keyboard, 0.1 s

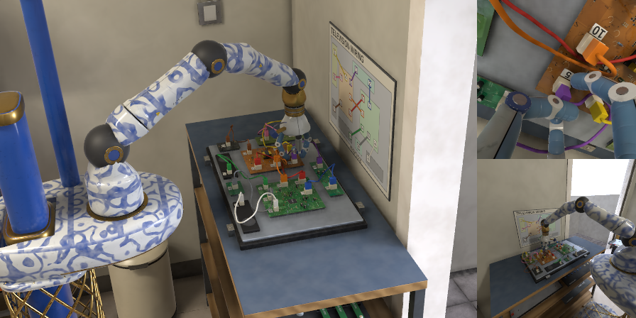R 112 997 1779, 0 100 0, -20 0 98, 31, tips 0 16 122, 23 13 147, -23 13 147. Base. Camera 1053, -3 49 87, 100 6 0

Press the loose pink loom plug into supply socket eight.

> z9 thumb 0 3 -9
